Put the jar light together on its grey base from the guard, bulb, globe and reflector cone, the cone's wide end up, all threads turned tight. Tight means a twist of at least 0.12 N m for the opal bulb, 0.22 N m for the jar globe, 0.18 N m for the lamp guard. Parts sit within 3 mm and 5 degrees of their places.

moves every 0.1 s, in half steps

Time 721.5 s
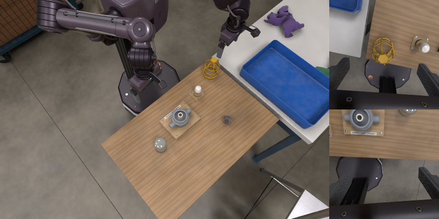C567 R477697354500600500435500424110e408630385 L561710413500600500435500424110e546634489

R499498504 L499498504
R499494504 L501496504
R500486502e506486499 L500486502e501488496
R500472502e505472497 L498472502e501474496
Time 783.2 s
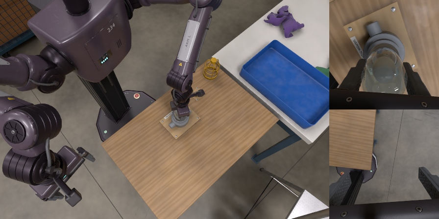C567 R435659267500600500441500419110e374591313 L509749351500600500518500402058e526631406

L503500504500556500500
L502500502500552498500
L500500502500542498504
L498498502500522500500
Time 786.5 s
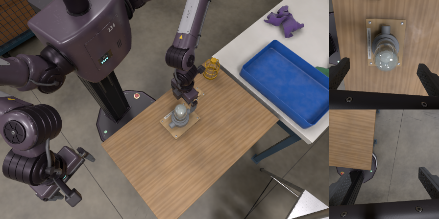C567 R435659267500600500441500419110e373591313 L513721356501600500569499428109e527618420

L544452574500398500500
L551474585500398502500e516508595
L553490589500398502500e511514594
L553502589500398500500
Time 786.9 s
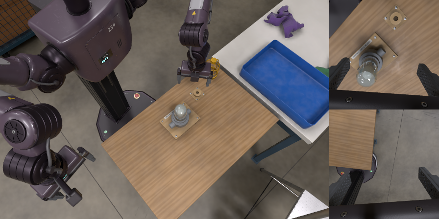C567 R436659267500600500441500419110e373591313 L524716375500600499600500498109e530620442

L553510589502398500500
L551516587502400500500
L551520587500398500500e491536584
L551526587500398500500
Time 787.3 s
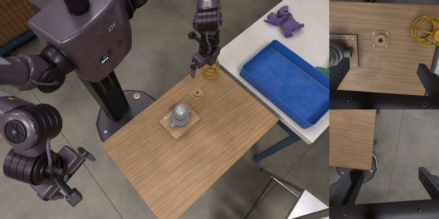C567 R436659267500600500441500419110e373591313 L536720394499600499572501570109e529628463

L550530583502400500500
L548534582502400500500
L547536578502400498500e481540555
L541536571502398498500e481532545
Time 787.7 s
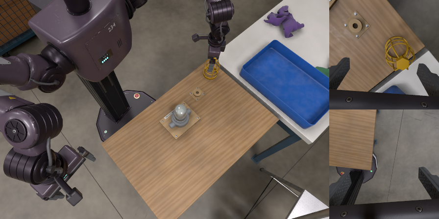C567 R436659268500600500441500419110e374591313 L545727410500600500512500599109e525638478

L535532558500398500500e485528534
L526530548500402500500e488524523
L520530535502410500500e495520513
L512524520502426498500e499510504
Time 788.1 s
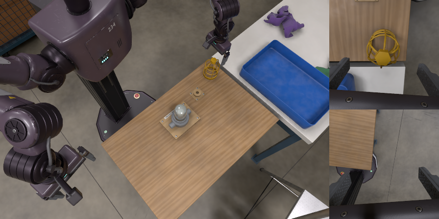C567 R436659268500600500441500419110e374591313 L552735421500600500435500576109e522644484

L504516509500446498500e500504500
L498508502500468500500e502506500
L496502501500488500500
hold
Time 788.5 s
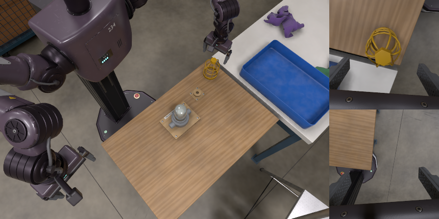C567 R436659268500600500441500419110e374591313 L553737422500600500421500561109e521646485

hold
L498498500
hold
L498498498
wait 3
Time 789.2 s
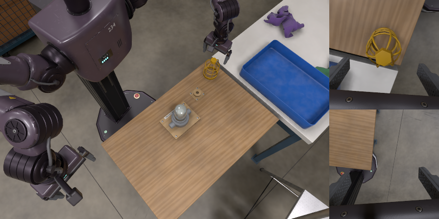C567 R436659268500600500441500419110e374591313 L553737422500600500421500561109e521646485

L498512498500496500500
L497528496500494500500
L497544495500490500500e513516485
L496554493500486500500e514524487
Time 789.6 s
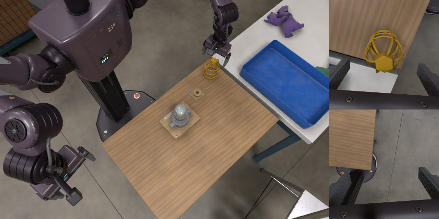C567 R436659268500600500441500419110e374591313 L553743421500600500418500558109e523647483

L495556497500486500500
L498548500500488498500
L498538500500488498500e508516490
L498530500500488500500e507518494
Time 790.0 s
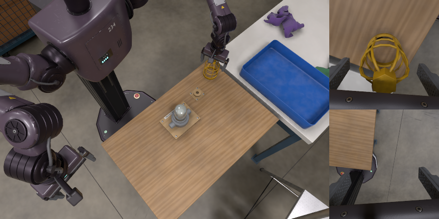C567 R436659268500600500441500419110e374591313 L552753420500600500413500550109e525651480

L498520500498490500500e503510495
L498512500
L498504500500498500500
hold
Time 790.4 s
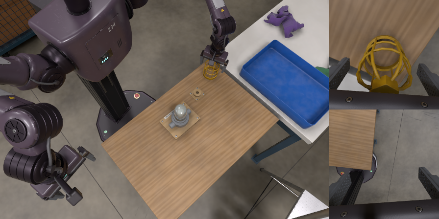C567 R436659268500600500441500419110e374591313 L552758420500600500411500545109e526653480

hold
L498498500500500500463
hold
hold
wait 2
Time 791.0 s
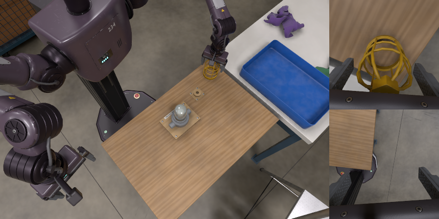C567 R436659268500600500441500419110e374591313 L552758420500600500410500545090e526653480

hold
hold
hold
L498490502500500498494
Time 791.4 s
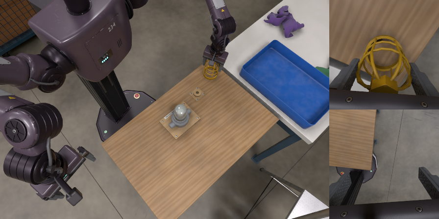C567 R436659268500600500441500419110e374591313 L552757420500600500410500545078e526653480

L498478502
L495460495500496500500
L489440486500490500500
L480428472500484500500
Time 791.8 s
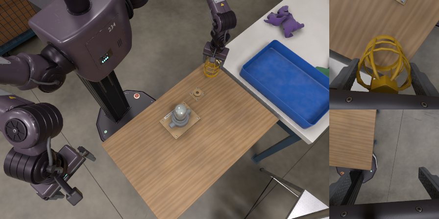C567 R436659268500600500441500419110e374591313 L551747418501600499408501540078e524651482

L468426456500476502500
L459430441502472502500
L455438432502470500500e527464451
L454442428500470500500e525446442
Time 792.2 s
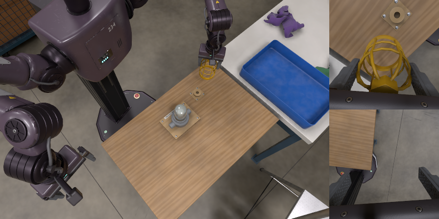C567 R436659268500600500441500419110e374591313 L543733404501600500402501519078e528646475

L452446428500470500500e521442436
L450450427500470500500e518442429
L449454425498470500500e513446424
L449458423498470502500e508446421
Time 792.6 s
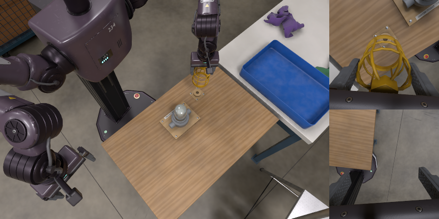C567 R436659268500600500441500419110e374591313 L532722388501600500400501496078e532633460

L449462423500470502500e505456417
L449464421500470500500e498458415
L449466421498470500500e488454415
L449468423498470500500
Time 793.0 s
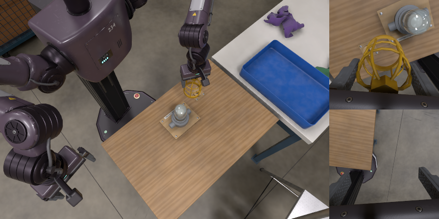C567 R436659267500600500441500419110e374591313 L521715369500600500404500473078e531623442

L450476427500470500500
L455484432500470500500
L461492441498470500500
L468500454498472500500e488502445
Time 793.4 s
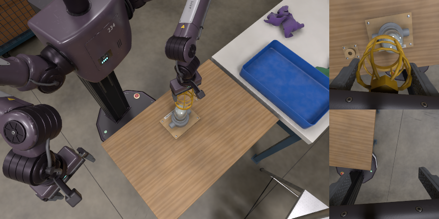C567 R435659267500600500441500419110e373591313 L512712354500600501412500452078e529621425

L477510468498474500500
L486514482498478500500
L494514493498484500500
L498510500500490500500
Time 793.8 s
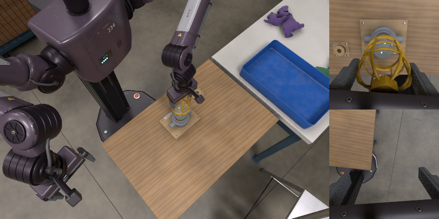C567 R435659267500600500441500419110e373591313 L509715350500600500421500439078e529623419

hold
hold
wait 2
L501498504
L501498506
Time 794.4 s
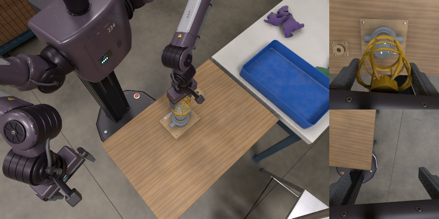C567 R435659267500600500441500419110e373591313 L509715350500600500421500438078e529624418

L501498506
hold
hold
hold
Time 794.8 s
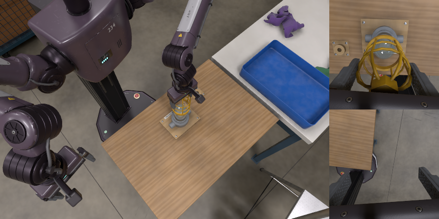C567 R435659267500600500441500419110e373591313 L510715351500600500421500438078e529624419

L499510504
L499526504
L498542502
L500550502
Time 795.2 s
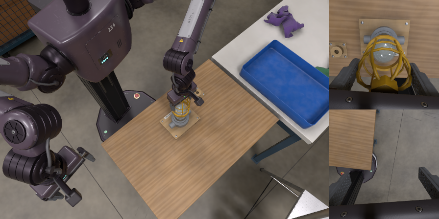C567 R435659267500600500441500419110e373591313 L510723351500600500421500438078e530627418

L501554504
L498554502e503526483
L499550504e501522484
L499544504
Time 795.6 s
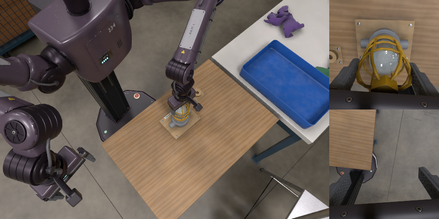C567 R435659267500600500441500419110e373591313 L510735351500600501421500438078e531632414

L500536502
L500526502
L501516504
L499510504
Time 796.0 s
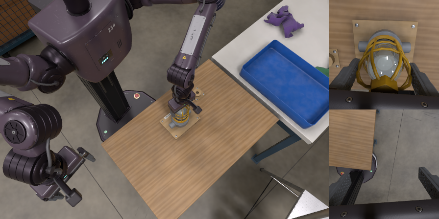C567 R435659267500600500441500419110e373591313 L510740351500600500421500438078e531636413

hold
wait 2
L498498502
L498500500
hold
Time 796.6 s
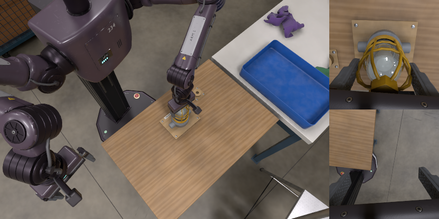C567 R435659267500600500441500419110e373591313 L510741351500600500421500438078e531637413

L498502502
L499504504
L501504504
L500504502
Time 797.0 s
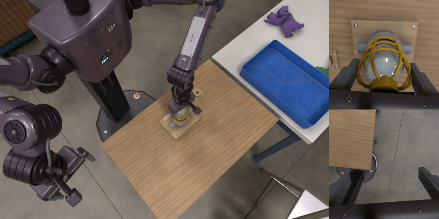C567 R435659267500600500441500419110e373591313 L510742351500600500421500438078e531638413

L498506502
L498506502
L500508502
L501508504
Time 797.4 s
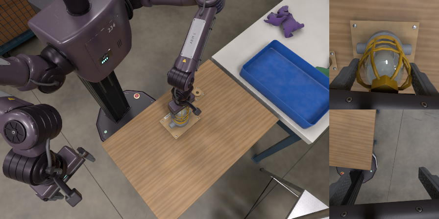C567 R435659267500600500441500419110e373591313 L510744351500600501421501438078e531639412

L499506504498500500500
L498504502
L500498502
hold
L498498502
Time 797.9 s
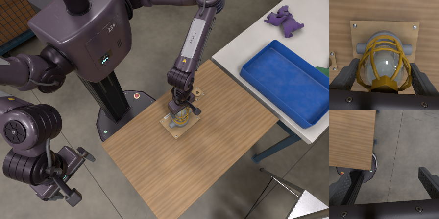C567 R435659267500600500441500419110e374591313 L510744351500600500421500438078e532639412

hold
hold
hold
L498498502500546500500
L498498502500592500500e489478488
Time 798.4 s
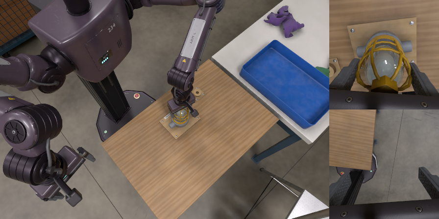C567 R436659267500600500441500419110e373591313 L510744351500600500409500459078e531638412

L498500502500606500500
L498500502500606500500e487472486
L500500502500606500500
L500500502500608500500
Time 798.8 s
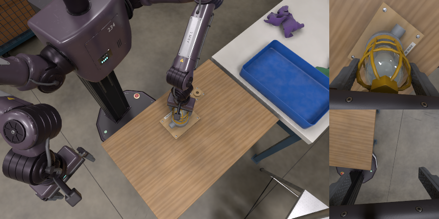C567 R435659267500600500441500419110e373591313 L509744351500600500408500539078e529632409

L500500502500606500500
L500500502500606500500e489490488
L500500502500608500500e497498496
L500500502500606500500e497500495
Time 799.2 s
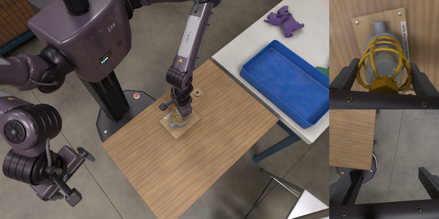C567 R435659267500600500441500419110e374591313 L509744351500600500466500594078e527629408

L500500502500606500500e499506494
L500500502500606500500e499504496
L502500502500608500500e499506496
L502500502500608498500e502508498
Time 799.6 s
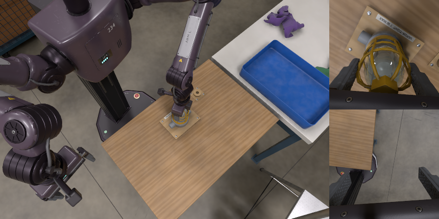C567 R435659267500600500441500419110e374591313 L509744351500600500537500593078e527629408

L502500500500606498500e499502496
L500500500500606500500e496500493
L500500500500608500500e496500493
L500500500500606500500e502506498
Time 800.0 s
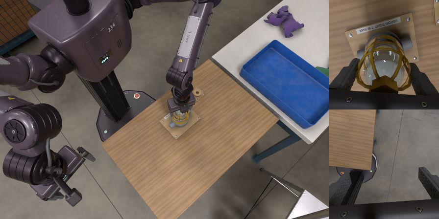C567 R435659267500600500441500419110e374591313 L509745351500600500596500527078e527629408

L500500500500606500500e499504496
L500500500500608500500e499504496
L500500500498608500500e499506496
L500500500498606500500e500502498
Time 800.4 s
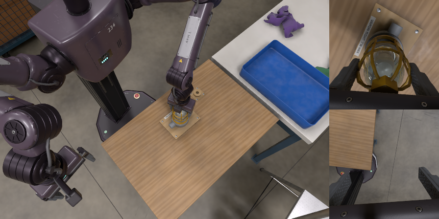C567 R435659267500600500441500419110e374591313 L510745351500600500585500448078e527629408

L500500500498606500500e500502498
L500500500500608500500e497500495
L498500500500608500500e502506498
L498500500500606500500
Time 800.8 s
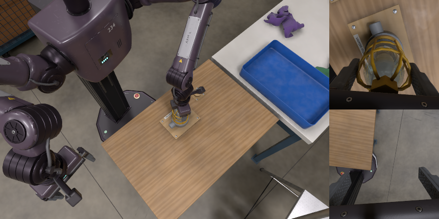C567 R435659267500600500441500419110e374591313 L510745351500600500520500402078e527629408

L498500500500606500500
L498500500500600500500
L498500500500562500500
hold
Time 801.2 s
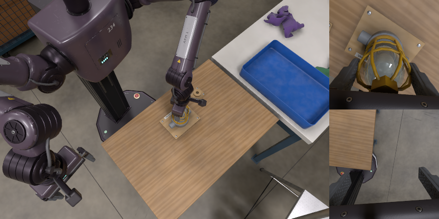C567 R435659267500600500441500419110e373591313 L510745351500600500463500407078e524625405

hold
L498500502500500500500
hold
L498500502500500500510
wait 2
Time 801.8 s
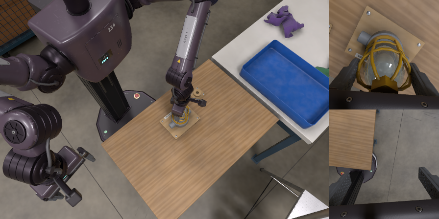C567 R435659267500600500441500419110e373591313 L510745351500600500462500407078e524625405

hold
hold
hold
L500500502500496500500
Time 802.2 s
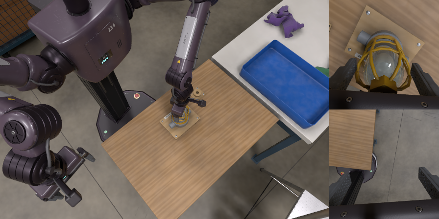C567 R435659267500600500441500419110e373591313 L510745351500600500463500407088e524625405

L500500502500476500500
L500498502500454498500
L501498504500440498500
L499500504498432500500
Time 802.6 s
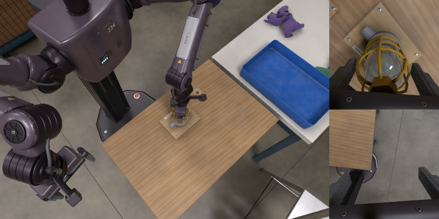C567 R435659267500600500441500419110e373591313 L510745351500600500499500400088e525628406

L499500504498428500500
L498498502500428500500
L500498502500428500500
L498500502500432500500
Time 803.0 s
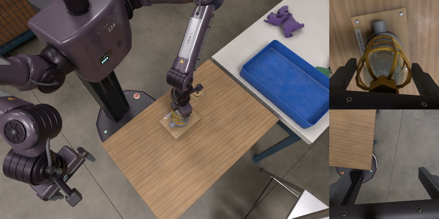C567 R435659267500600500441500419110e373591313 L510745351500600500552500414088e528632409

L498500502500458500500
hold
L500498502
hold
L500498502500500500482
hold
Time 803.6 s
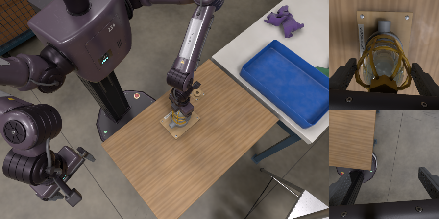C567 R435659267500600500441500419110e373591313 L510745351500600501562500421088e529634409

hold
hold
hold
hold
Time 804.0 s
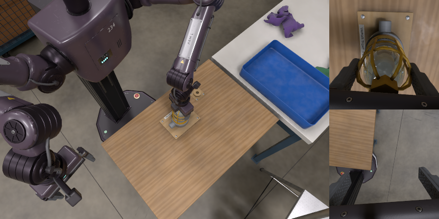C567 R435659267500600500441500419110e373591313 L509745351500600501562501421078e529634409

L500498502498504498500
L500498502498522498490
L500498502498540500500
L500498502498548500500
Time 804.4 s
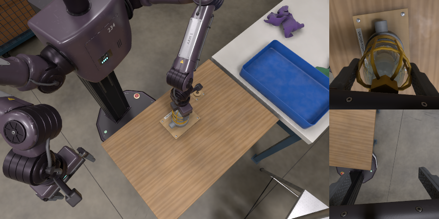C567 R435659267500600500441500419110e373591313 L509745351500600501545501410077e529633409

L500498502498550498500
L500498502498552498500
L500498502498552500500
L500498502498552500500
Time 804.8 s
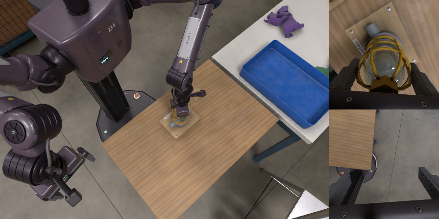C567 R435659267500600500441500419110e373591313 L510745351500600500509500400078e527630408

L500498500498548500500
L498500500500532500500
hold
hold
L498500502500508500533
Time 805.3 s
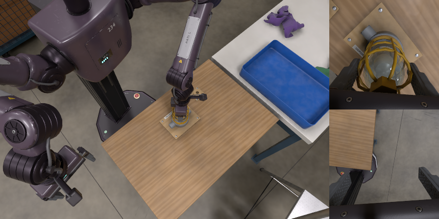C567 R436659268500600500441500419110e374591313 L510745351500600500493500400076e526629407

hold
hold
hold
hold
hold
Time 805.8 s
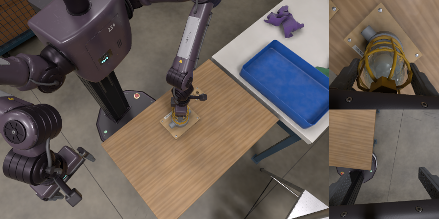C567 R435659267500600500441500419110e373591313 L510745351500600500492500400076e526629407

hold
L498498502
hold
hold
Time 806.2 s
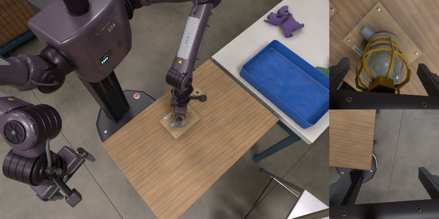C567 R435659267500600500441500419110e373591313 L510745350500600500489500401109e526628407

L501496504
L501486504e496488503
L498470502e493478506
L498448502
